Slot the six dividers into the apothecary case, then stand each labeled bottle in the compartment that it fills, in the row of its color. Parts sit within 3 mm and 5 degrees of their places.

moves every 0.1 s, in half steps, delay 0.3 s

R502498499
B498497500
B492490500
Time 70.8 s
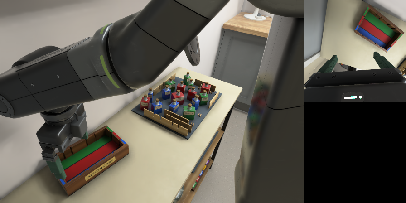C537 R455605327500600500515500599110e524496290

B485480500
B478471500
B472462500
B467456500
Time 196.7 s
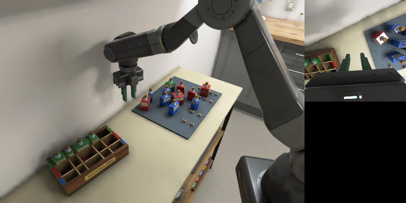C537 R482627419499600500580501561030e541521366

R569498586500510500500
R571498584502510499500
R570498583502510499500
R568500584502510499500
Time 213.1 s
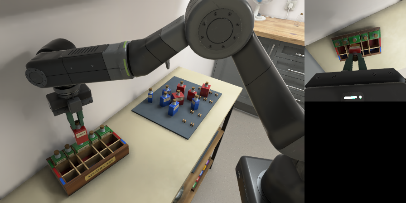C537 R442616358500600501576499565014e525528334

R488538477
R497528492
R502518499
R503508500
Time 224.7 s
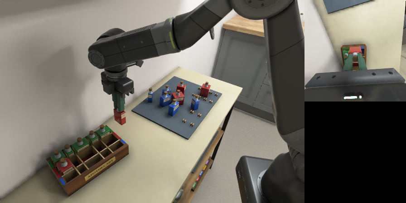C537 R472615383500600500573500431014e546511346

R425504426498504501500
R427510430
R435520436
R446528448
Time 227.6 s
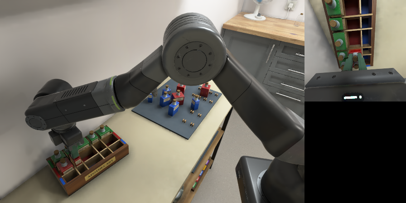C537 R440640353500600500571500430014e518536333

hold
hold
hold
hold
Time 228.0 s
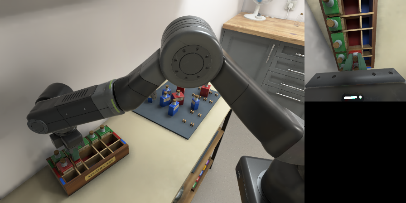C537 R440642353500600500570500429014e518537333

hold
R503482500
R506464505500498500500
R520450520501496502500
R538448537500494500500
R556454555500490500500
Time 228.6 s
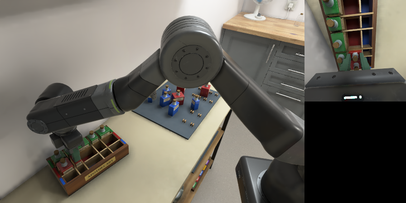C537 R440641353500600500570500429026e518536333

R570468570500484500504
R575478576500480500500
R576486578500480500500
R578492577500478500500
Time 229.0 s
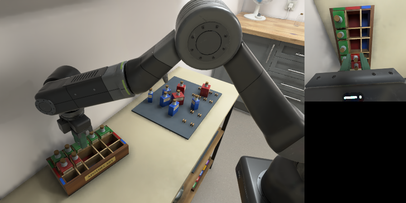C537 R449630363500600500575500434026e528525338

R578494577502476499500
R578496577502474499500
R576498575500474500500
R576498575500472500500
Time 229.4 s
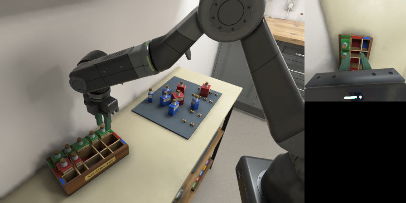C537 R464628378499600500584501445030e535519345

R578498577502472499500
R578498577502472499500
R576498575502472499500
R576498575500472500500
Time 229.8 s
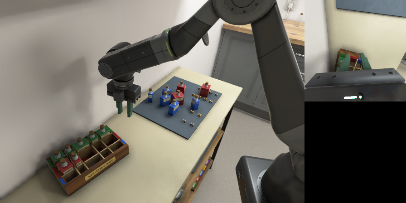C537 R482627397499600500594501466030e545514355

R578498577500472500500
R578496577502472499500
R576498575502474499500
R576500575502476499500
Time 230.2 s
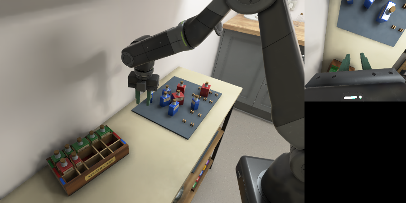C537 R499627414499600500599501486030e552512363

R576500575502476499500
R576502575500478500500
R575506574500480500500
R569510566502484499500
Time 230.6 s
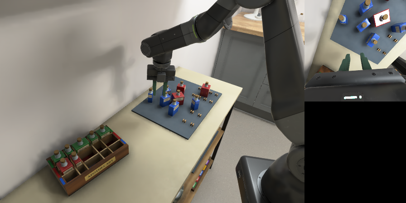C537 R513627429499600500600501504030e557512370

R559514556502488499500
R545518544502492499500
R533524530502494499500
R519522516
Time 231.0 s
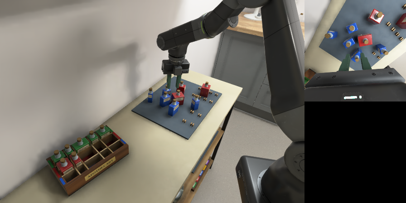C537 R529629445500600500598501519030e563514380

R508516504
R502508499500500500500
hold
hold
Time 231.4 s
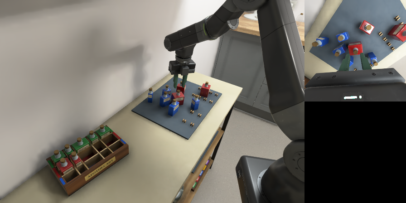C537 R536634452500600500597500524030e565517386

hold
hold
hold
R499498496
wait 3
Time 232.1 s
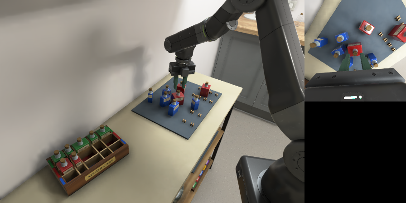C537 R537635453500600500597500524030e564518386

R502510499500496500500
R502522499500490500500
R502530499
R502530499
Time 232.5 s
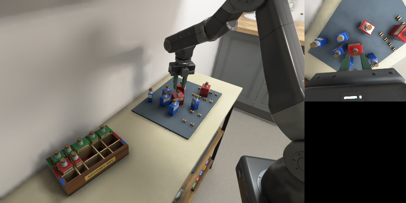C537 R536636452500600500597500525030e564518387

R502524499
R502514499
R500506497
hold
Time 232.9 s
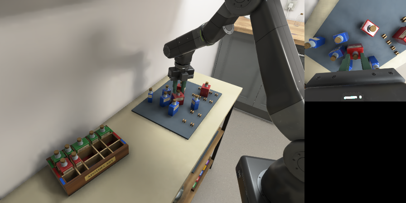C537 R536642453500600500596500528030e562521389

hold
R503498498500500500470
hold
R502498499
hold
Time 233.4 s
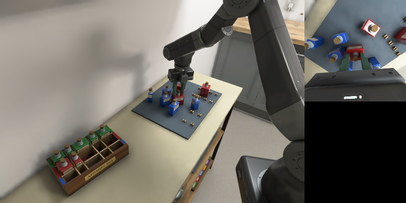C537 R536643452500600500596500528030e562522390

hold
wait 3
R500482497
R500460497
R498434494
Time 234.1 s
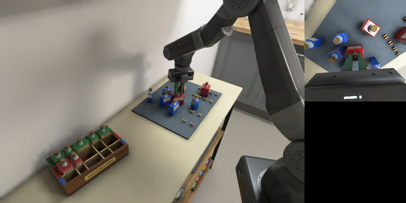C537 R536643453500600500596500528015e562522390

R490416487501498502500
R474410469500496500500
R460416453500496500500
R444432439500494500500
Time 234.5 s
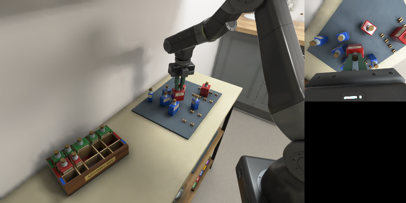C537 R535631451500600500596500528015e565516384

R434450429500492500500
R428468424500490500500
R426480421500488500500
R427490420498486501500
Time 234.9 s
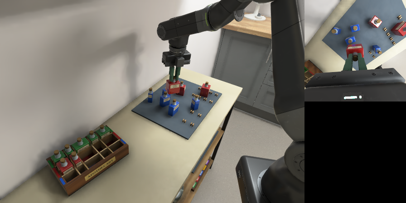C537 R524616439500600500594500533015e565509372

R427494420498486501500
R424498419500486500500
R424500419500486500500
R426500418500484500500
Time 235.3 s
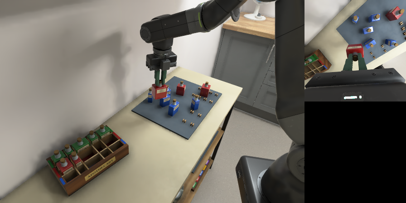C537 R509614424500600500591500541015e561508365

R427498420500484503500
R426498421500486503500
R426500421500486500500
R424500419500484500500
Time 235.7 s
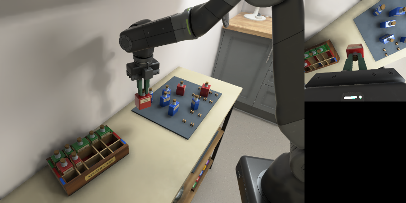C537 R492614407501600500586499551015e554508357

R424500419498486501500
R427500420498486501500
R427500420500486500500
R427504420500488500500
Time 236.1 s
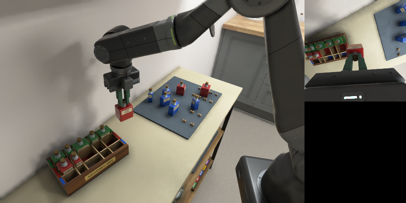C537 R474615387500600500579500561015e545512348

R427508422500490503500
R436518431500492503500
R447526442500494500500
R463534460500496500500
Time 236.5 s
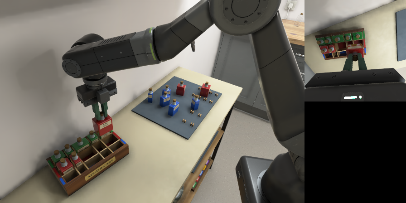C537 R459616372501600500574499567015e538516342

R480538477
R493530490
R500520497
hold
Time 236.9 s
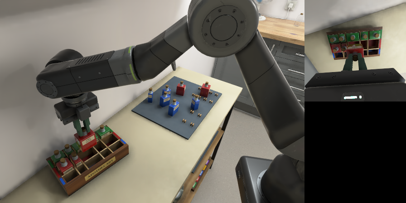C537 R448624361500600500571500570015e528525336

R503500500
hold
hold
hold
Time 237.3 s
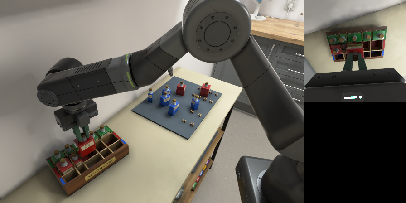C537 R448627360500600500571500570015e527526336

hold
R501498502
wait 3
R504512499
R504528499
R503542500
R503546500
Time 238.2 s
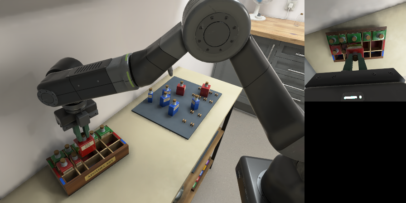C537 R448627361500600500571500570015e527526336

R503542500
R502536499
R502524499
R503516500500500500511
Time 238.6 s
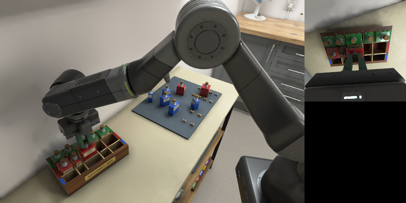C537 R448637361500600500571500570015e524529336

hold
hold
hold
hold
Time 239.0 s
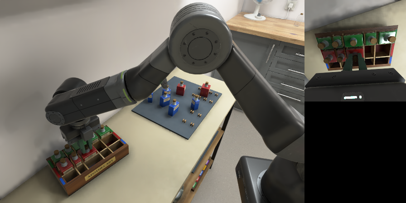C537 R448642361500600500571500570015e522532337

hold
R502498499
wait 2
R503482500
R505466504
R517452520500498500500
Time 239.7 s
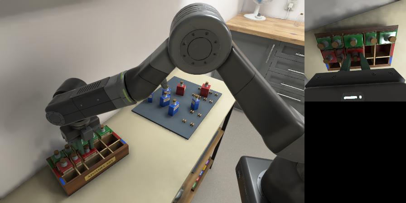C537 R448642361500600500571500570026e522532337

R533448538500496500500
R552454559500496500500
R564466572500494500504
R567478580500492500500
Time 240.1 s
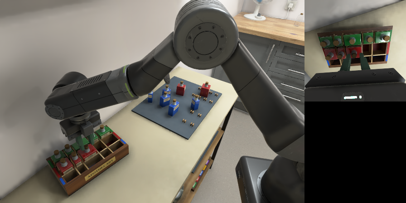C537 R450635364500600500570500571026e527527339

R568486581500492500500
R570492580500492500500
R570494580500492500500
R570496580500490500500
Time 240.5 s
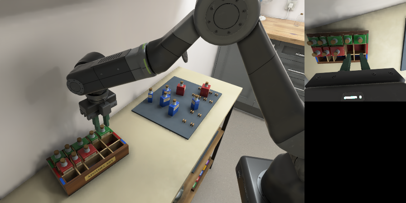C537 R462629377500600500567500574026e533521344

R570498580502490499500
R570498580502490499500
R570498580502488499500
R570498580500488500500
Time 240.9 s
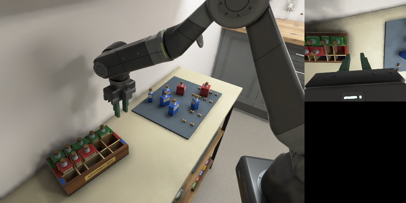C537 R479627397499600500561501579030e543516355

R572498579500488500500
R570498580502490499500
R570498580502490499500
R570498580500488500500
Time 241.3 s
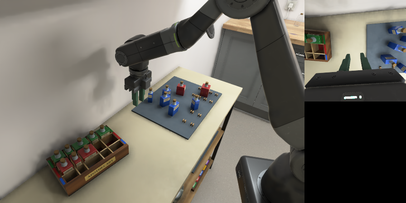C537 R494627415500600499554501584030e549515365

R570498580500488500500
R569498578502490499500
R569496578502490499500
R570498577502490499500
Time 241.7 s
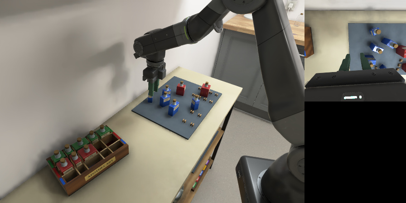C537 R509627433500600499547501588030e555516374

R572500579501492502500
R569504578501492502500
R568506577502492499500
R562510569502494499500
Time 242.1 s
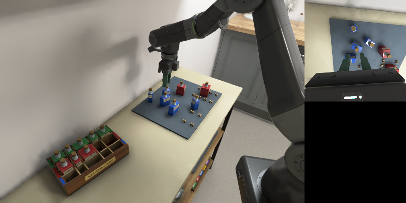C537 R522627449500600500541500591030e559517382

R553512560502496499500
R541518544
R530524530500498500500
R516522515
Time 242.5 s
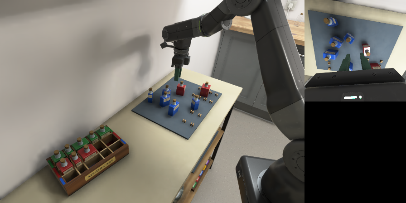C537 R536629466500600500536500593030e565522392

R506516505
R502508499
hold
hold
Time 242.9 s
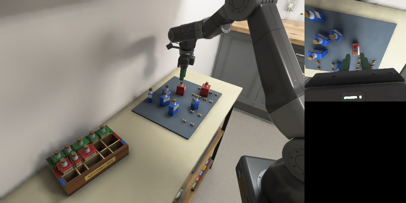C537 R543634473500600499534500594030e567527398

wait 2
R500498497
R499496496
hold
R502498496
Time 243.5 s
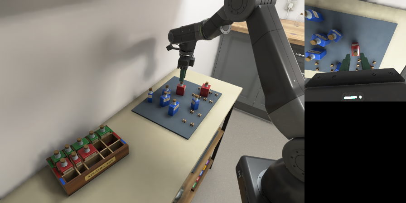C537 R543635473500600500534500594030e566527399

hold
hold
R503510500
R504522502
R504530499500502500500
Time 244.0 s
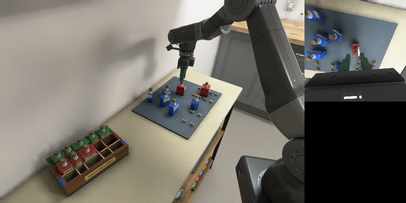C537 R543635473500600500534500594030e566527398

R503530498
R500524497
R502514499
R502504499
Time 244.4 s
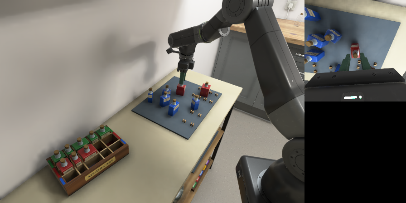C537 R543640474500600500535500594030e566529400

hold
R500498497501500502470
hold
hold
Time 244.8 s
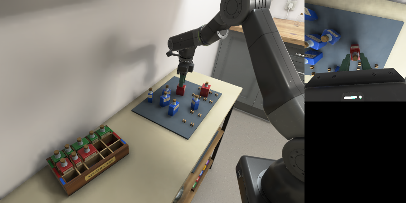C537 R543643474500600500535500594030e565531401

hold
hold
hold
hold
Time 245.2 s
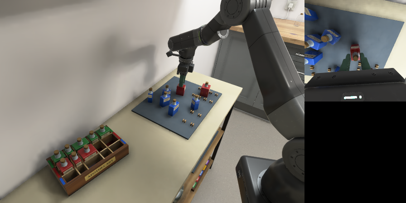C537 R543643474500600500535500594017e565531401

hold
R502482499
R500462497
R498436494
R492418486
R478410471500502500500
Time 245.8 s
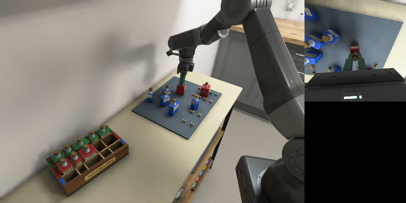C537 R543641474500600500535500594014e566530401

R465416454500504500500
R450432437500504500500
R442448426500506500500
R437464420499508498500
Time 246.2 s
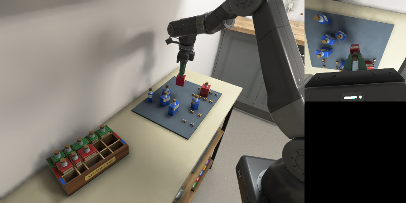C537 R538622468499600500536500593014e567520391

R433476418499508498500
R432486416500510500500
R432492416500512503500
R434494415498512501500
